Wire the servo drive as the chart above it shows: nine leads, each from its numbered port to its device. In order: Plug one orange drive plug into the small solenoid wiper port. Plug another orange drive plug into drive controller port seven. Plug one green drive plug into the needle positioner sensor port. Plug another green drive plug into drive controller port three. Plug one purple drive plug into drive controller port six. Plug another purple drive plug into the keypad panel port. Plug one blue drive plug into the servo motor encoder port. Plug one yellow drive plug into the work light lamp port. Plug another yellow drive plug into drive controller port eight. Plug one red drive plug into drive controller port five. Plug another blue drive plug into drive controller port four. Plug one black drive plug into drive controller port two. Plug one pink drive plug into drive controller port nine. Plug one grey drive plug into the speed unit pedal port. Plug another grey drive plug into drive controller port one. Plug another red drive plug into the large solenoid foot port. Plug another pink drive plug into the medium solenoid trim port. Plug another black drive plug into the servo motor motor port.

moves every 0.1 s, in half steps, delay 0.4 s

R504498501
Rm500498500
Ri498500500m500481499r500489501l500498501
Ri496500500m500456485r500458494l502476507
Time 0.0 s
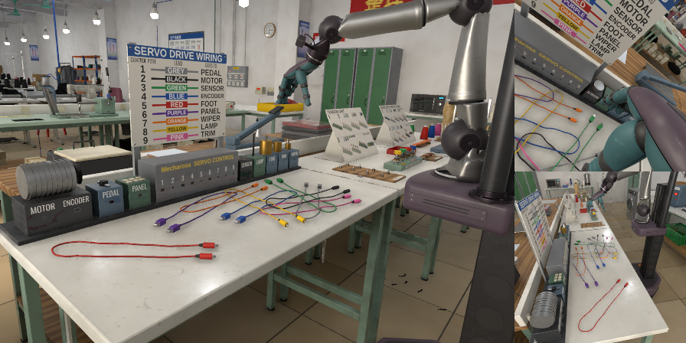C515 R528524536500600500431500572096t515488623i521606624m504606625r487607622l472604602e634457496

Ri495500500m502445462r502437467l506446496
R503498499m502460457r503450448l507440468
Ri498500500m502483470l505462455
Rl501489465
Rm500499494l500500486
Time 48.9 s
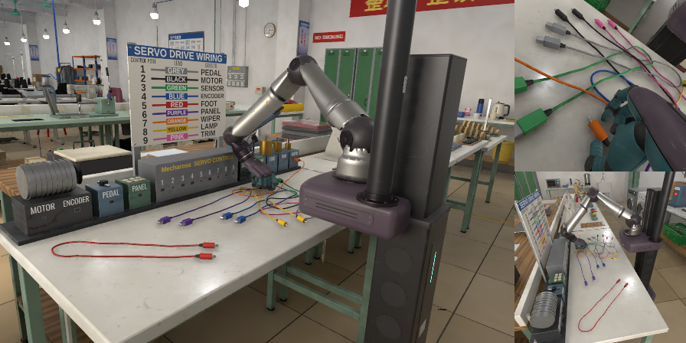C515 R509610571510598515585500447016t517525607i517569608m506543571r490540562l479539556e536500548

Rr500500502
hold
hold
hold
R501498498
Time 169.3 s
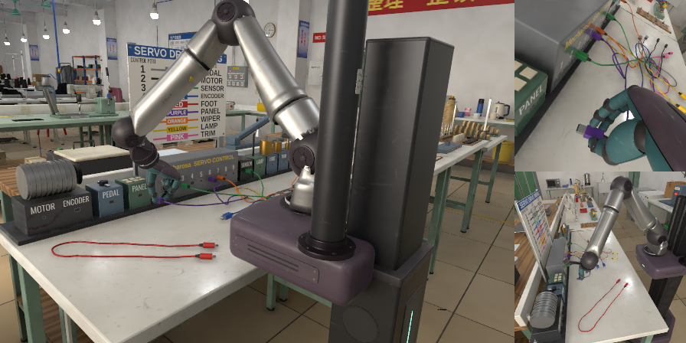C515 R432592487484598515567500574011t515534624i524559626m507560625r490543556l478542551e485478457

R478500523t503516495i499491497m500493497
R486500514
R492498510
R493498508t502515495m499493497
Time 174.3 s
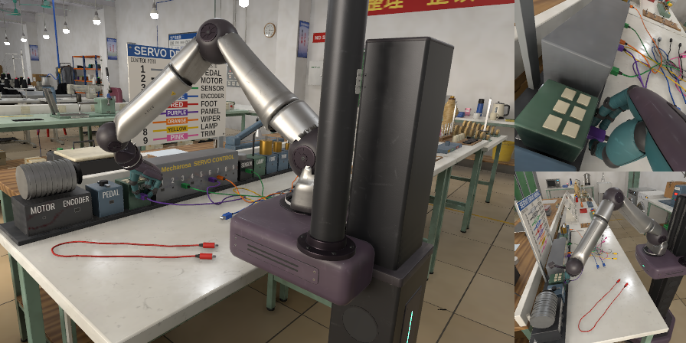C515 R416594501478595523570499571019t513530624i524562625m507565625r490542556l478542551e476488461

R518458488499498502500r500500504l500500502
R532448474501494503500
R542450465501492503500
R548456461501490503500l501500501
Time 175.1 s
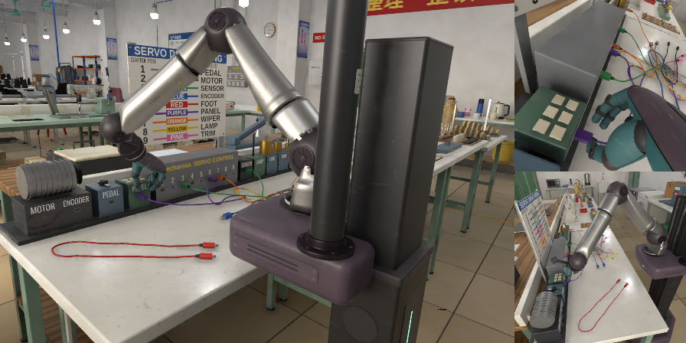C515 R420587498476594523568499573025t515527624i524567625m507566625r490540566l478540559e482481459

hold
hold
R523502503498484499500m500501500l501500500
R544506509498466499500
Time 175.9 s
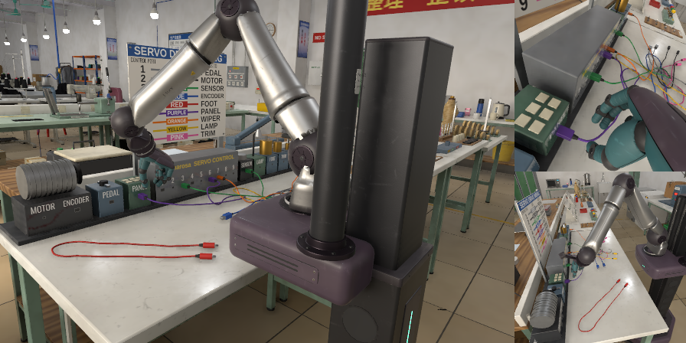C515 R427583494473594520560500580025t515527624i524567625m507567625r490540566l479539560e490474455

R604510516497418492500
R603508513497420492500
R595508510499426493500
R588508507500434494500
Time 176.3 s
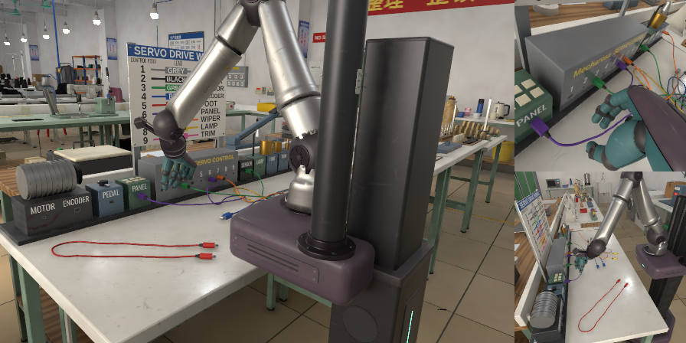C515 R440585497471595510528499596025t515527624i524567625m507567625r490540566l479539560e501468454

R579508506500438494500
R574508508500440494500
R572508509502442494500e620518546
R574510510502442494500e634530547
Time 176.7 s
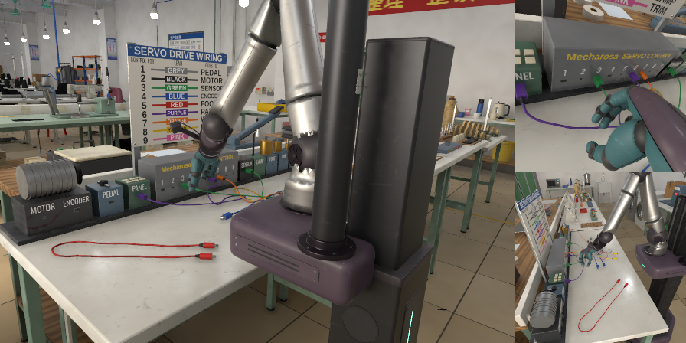C515 R456586499473596496484499599025t515527624i524567625m507567625r490540566l479539560e515463451

R577520512504440495500
R580530515504436495500
R576538515505440498500
R566540513504448500500
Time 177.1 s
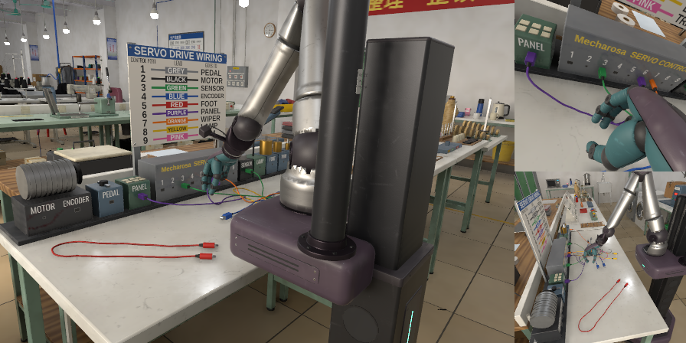C515 R468588500480597488452500588025t515527624i524567625m507567625r490540566l479539560e531464456

R545530507504466500500
hold
R508506501
R502502501500498500500
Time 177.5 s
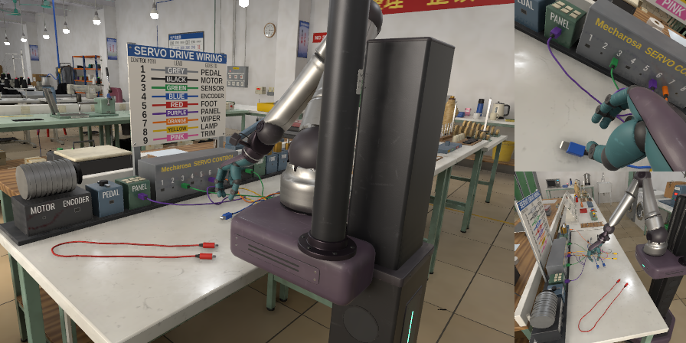C515 R482594502488598484423501564025t515527624i524567625m507567625r490540566l479539560e563477468

hold
hold
hold
hold
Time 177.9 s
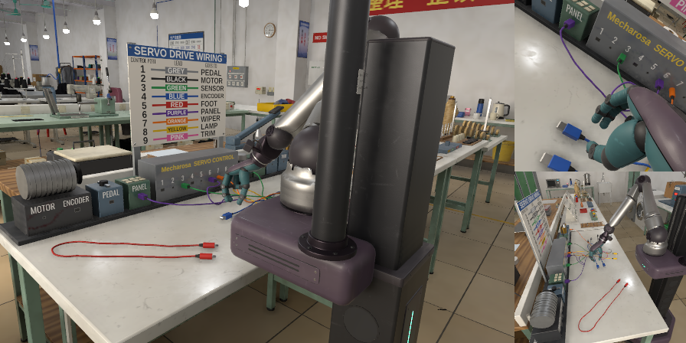C515 R485596503489598485418500557025t515527624i524567625m507567625r490540566l479539560e569482470

hold
R500500496
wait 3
R490510487491498505500
R482522475485496511500
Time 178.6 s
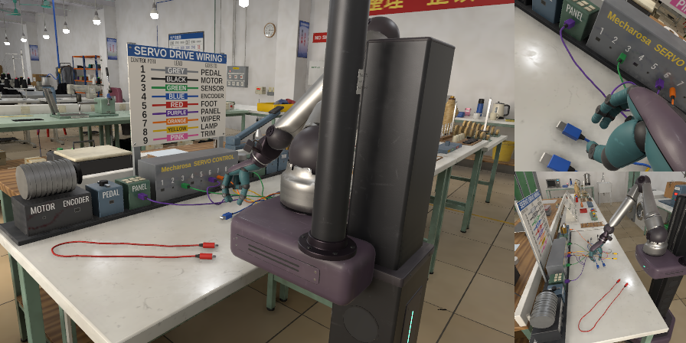C515 R485597502489598484418500557025t515527624i524567625m507567625r490540566l479539560e569482470

R480534470481496514500
R483536474485496511500
R488536482489498506500
R494530489
R498520495
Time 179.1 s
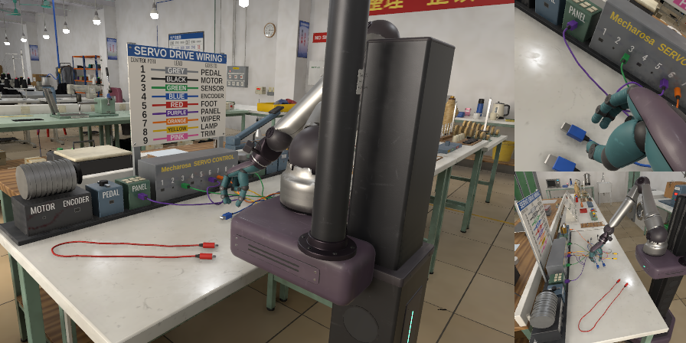C515 R483598501487597481418500557025t515527624i524567625m507567625r490540566l479539560e571485472

hold
hold
Rt500505500i500496500m500495500
Rt500503500i500498500m499499500
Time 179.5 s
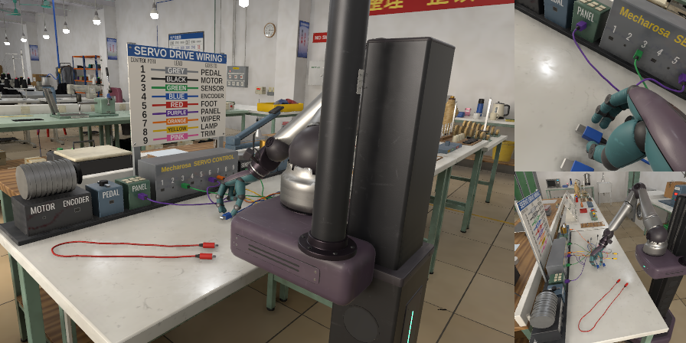C515 R481604497482595473417500555025t515527624i524567625m507567625r490540566l479539560e574494479

Rt501516496i499494499m499493498r500500498l500501498
Rt503529489i498487496m499487495r500500497l500500497
Rt505536482i497482493m499482492r500500497l501500497
Rt503527487i498485494m499486493r500500497l501500497
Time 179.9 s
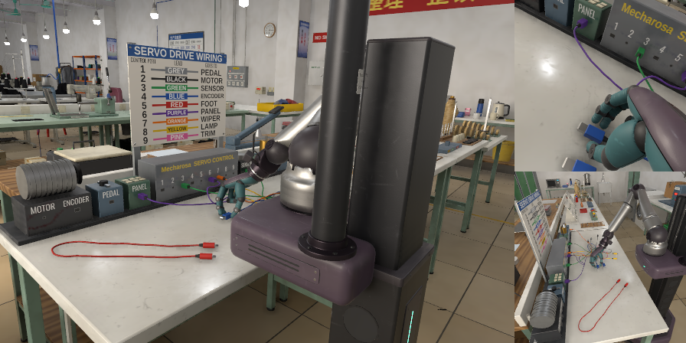C515 R481605497482595473417500555023t515528624i524566625m507566625r490540566l479539560e574495479

Rt503528487i498483494m499484493r500500497
Rr500500497l500500498
Rt504529485r500500497l500500498
hold
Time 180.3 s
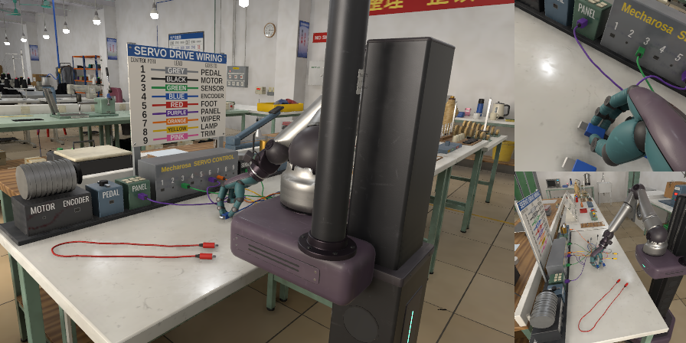C515 R481605497482595473417500555010t516537622i523563625m506562624r490540563l479539557e574495479

Rt504531484i497483493m500484492r500501497l500501498
Ri497482493m500483492
Rm500483491l500501498
Rr499501499l500501499
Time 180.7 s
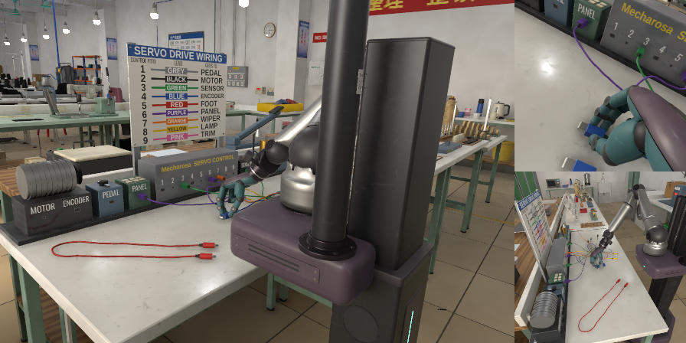C515 R481605497482595473417500555010t515537623i524562625m505561624r490540560l479539554e574495479

hold
R499488497
R497466497500502500500t503530485i497483493m499484492r500502499l500501499
R484438487502510501500
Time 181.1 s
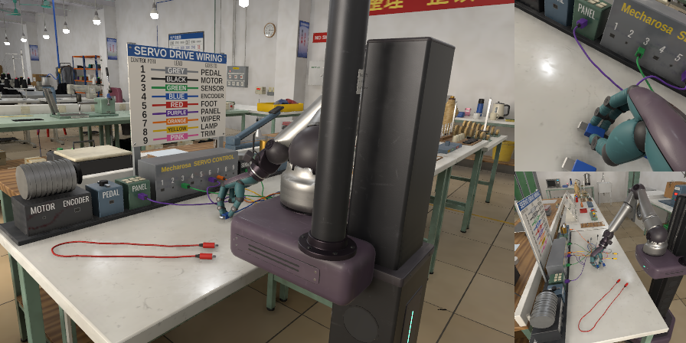C515 R481605497482595473417500555010t516537623i524562625m506561624r490541557l478541552e574495479

R463416474503524499500
R443418460503536499500t503529486i496484494
R429442452501544496500
R424466448501548496500e330396436
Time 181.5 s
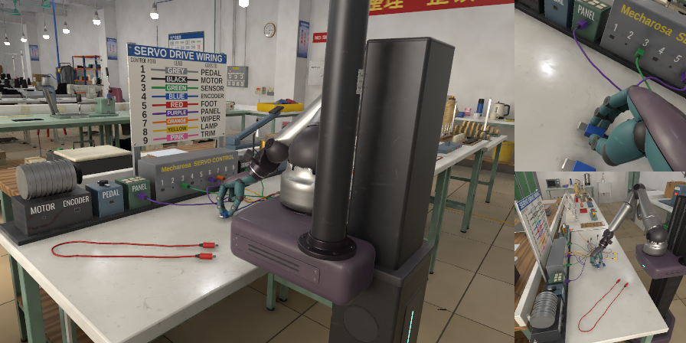C515 R481603497482595473417500556010t515537623i524561625m507561624r490542556l478541551e574493478

R423480450503550497500e328420435
R426488453505550498500e340442438
R430492455505550498500e359462444
R430494455503548497500e380480456
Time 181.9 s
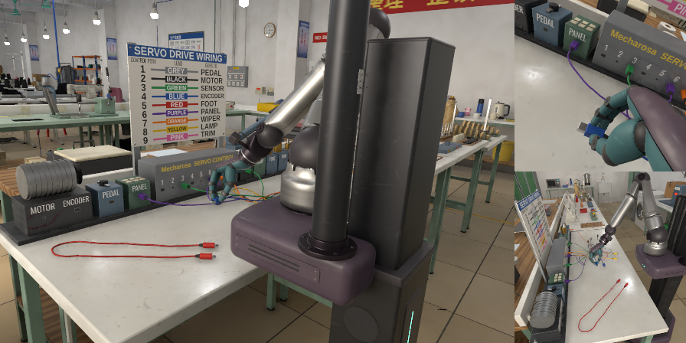C515 R473591492479595477427500569010t515537623i523562625m508561624r490543556l478542550e559476468

R427496451501550496500e389492464
R418498448501554496500e390504478
R410500440500560494500e386518493
R396502431500568494500e374536508
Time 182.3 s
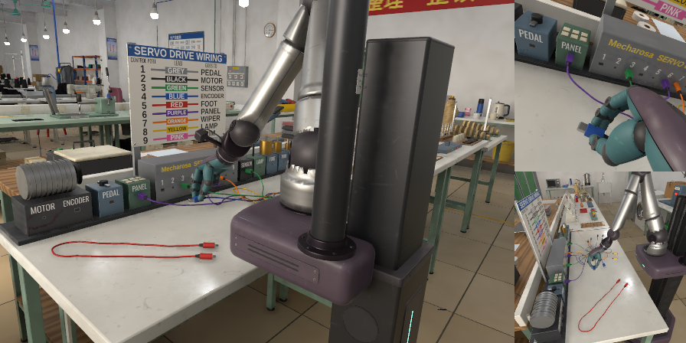C515 R458589484475596486452500588010t515537623i523562625m508561624r490543556l478542550e528464457

R386502420499576493500t504528486i499484494m497484492e358556516
R376502412497582492500e343570506
R371502407497586492500e333584491
R372506410497584492500e338594478
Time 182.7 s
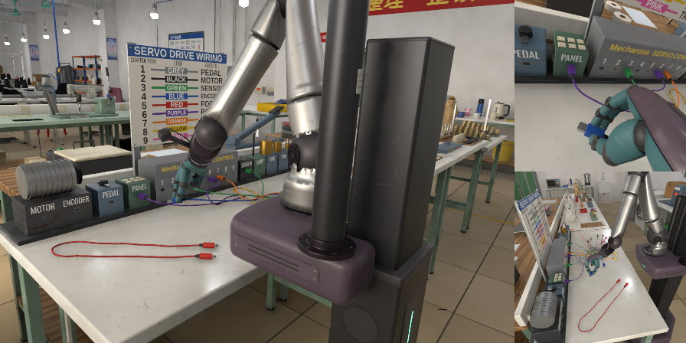C515 R446588477473596495477499597010t515537623i523562625m508561624r490543556l478542550e514464454

R379508415497580492500t503529486m500481491
R395512428496568494500t501526487
R413516442496558494500t499522489m500481491
R443514460497540497500t499522489i498494498m498483492
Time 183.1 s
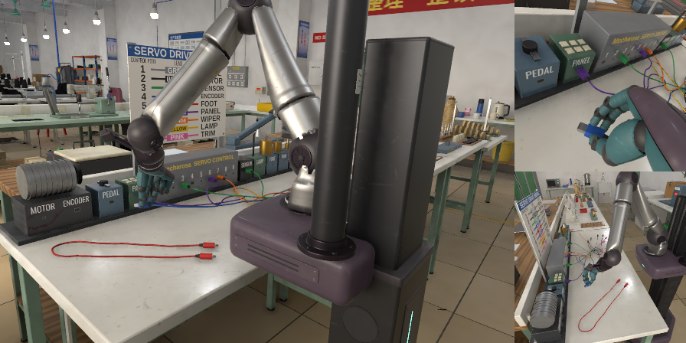C515 R426588465476597506522500598008t516538622i524559624m505562624r490543556l478542550e490474455

Rt499521490m497484493
R490502492t499519492i499495499m498485494
Rt499517493i499495499m499487495
Rt499515494i499496499m500489496
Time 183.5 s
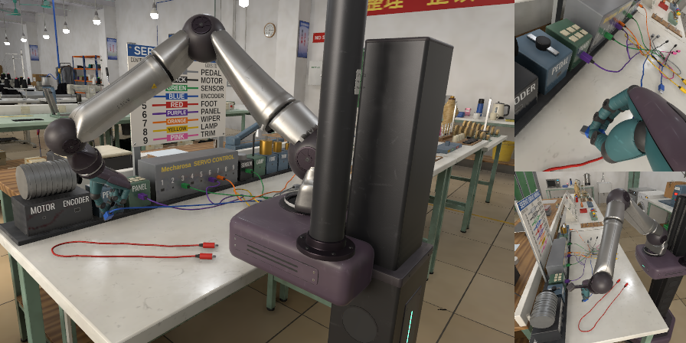C515 R406590452485598512562500578000t520543621i523552622m507561625r490543556l478542550e465493449

Rt498512495i500497499m500490496
Rt498508497i500499500m500492497
Rt498505498i500501500m500494498
R503498503t498504499i500502501
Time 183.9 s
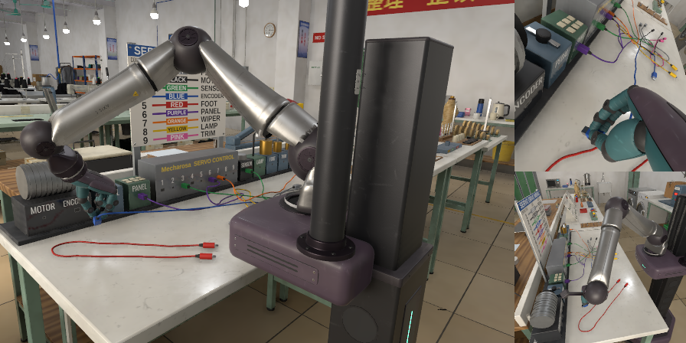C515 R404591450486598513567500574000t519542622i522552623m506559625r490543556l478542550e464495448

R503496503t499503499m500495498
Rt500503499r500500501l501500501
Rt501503499m500497499l501499501
R504498501t501502499i500501500r500499502l501499502
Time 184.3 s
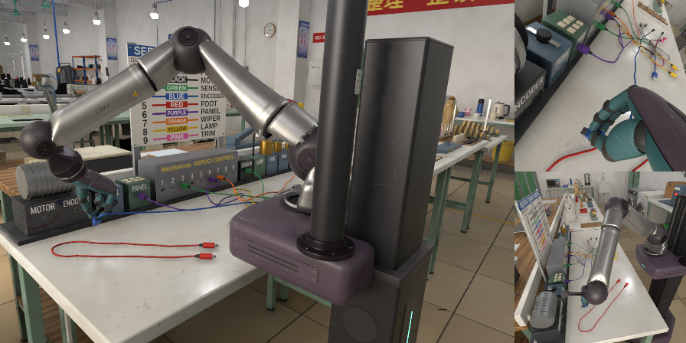C515 R404591450486598513567500575001t517540623i522553624m506559625r490543556l478542550e464495448

Rr500499502l500499502
Rt499502500m500496499r500499502l500499502
Rt499504499
Rt499505499i500499500m500495499
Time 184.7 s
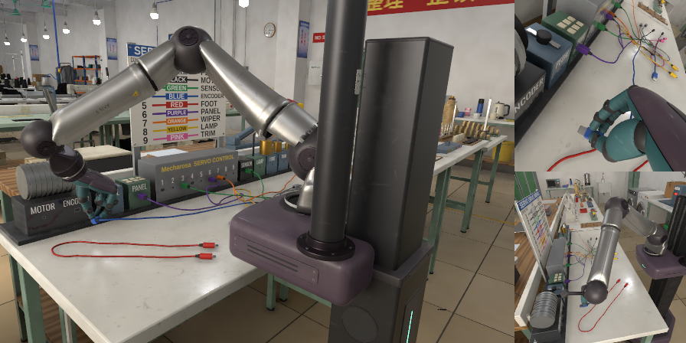C515 R404591450486598513567500575003t516539623i523555625m506559625r490543557l479541551e464494449

Rt500504499m500496499r500500499l500501499
Rt500503499i501500500m500497498
Rt500502499r500500501l501500501
Rt500501499i500502500m500498499l501499502
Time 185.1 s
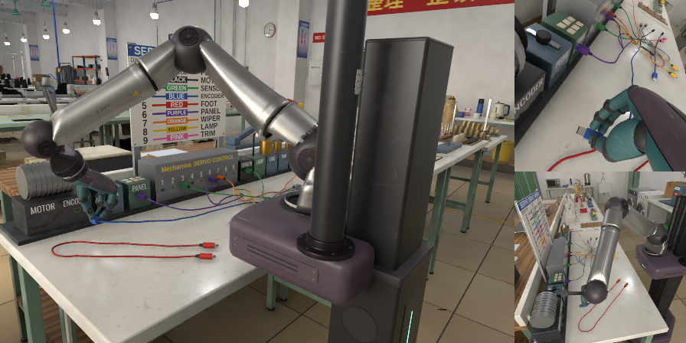C515 R404591451486598513567500575004t516538624i523556625m506558626r490542559l478540553e464494449

Rt500501500r500499503l501499503
R491500512501500507500t501502500
R472502532503502520500t501505499i500499500m499497499
R453506552503504531500t500503499
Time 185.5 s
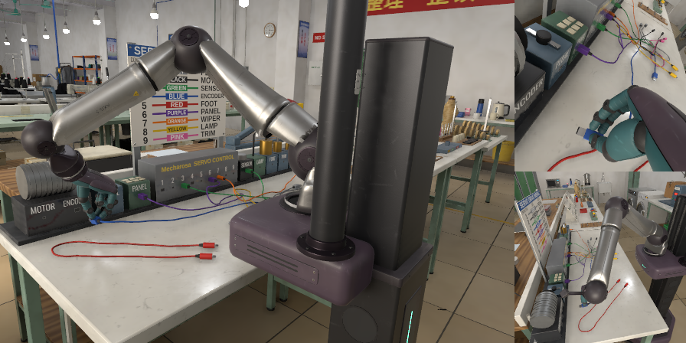C515 R404591451486598513567500575004t516538624i524555625m507558625r490542559l479541553e464494449

R444508564503502536500t499497501i501501501m500501501r500500502l500500502
R446506560503502531500m500502501
R457502548502500522500t499496501r500500502
R470500531m500501500r500500502l500500502
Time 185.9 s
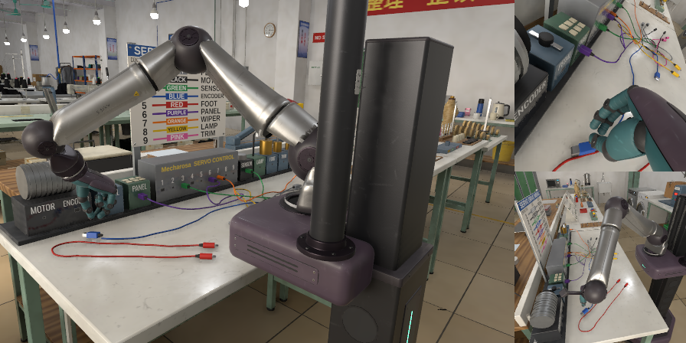C515 R401592453480597514567503574000t516540623i523556625m506556625r490541561l479540556e464494450

R481498520r500500502
R488498513
R492498510r500499501l500499501
R494498509
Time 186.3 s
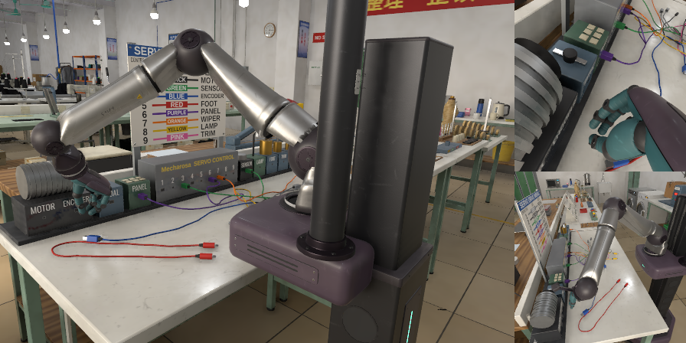C515 R392593462466593515567513574005t515537625i524557625m506557626r490541563l479540558e465495452

R494498509
R495498507
hold
hold
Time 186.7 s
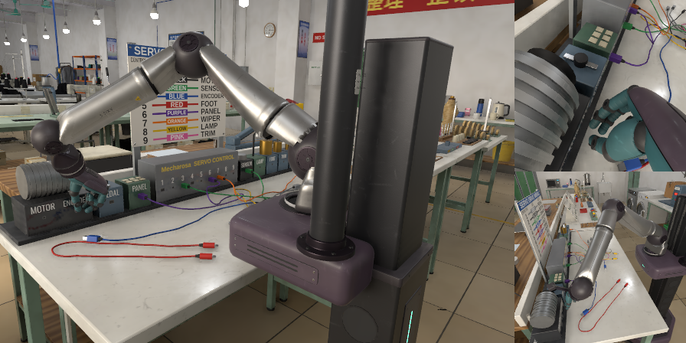C515 R389592465464592515566514574006t515536624i524557625m506557625r490540566l478539560e464497453

hold
hold
hold
hold
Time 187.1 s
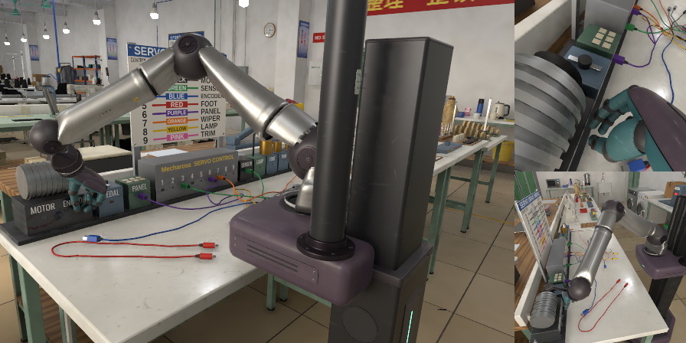C515 R388592466464592515566514574006t515536624i524557625m506557625r490540566l478539560e464498453

R503498499
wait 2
Rt500503499i499498499m500498499
Rt501508498i499496499m500496499r500501498l501500498
R502498501498508499500t500503499i500499499m500499499r500501500l501500500
R497498501499520497500t501505498i500498499m500498499r500500499l500500499
R495500502497528497500t499497501i500501501m500501501r500500501l500500501
R492500503497528497500i500501501
R493498506498522499500
R493498508498514499500t500498501
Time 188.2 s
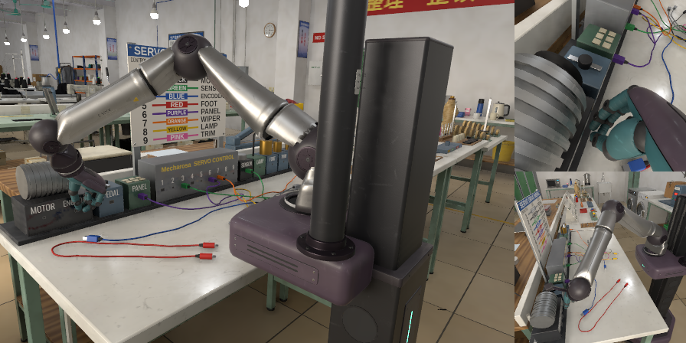C515 R388592466465592515568514572000t515541623i523555624m506555624r490541565l479539559e463499453

R493498508
R492498510
R491498512
Ri501500501
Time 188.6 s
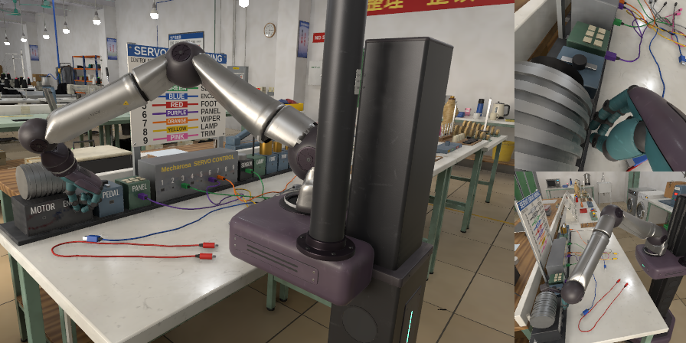C515 R386593466469593519578514561002t515539624i523555625m506556625r490540566l479539560e460503452

hold
hold
Ri502501500
hold
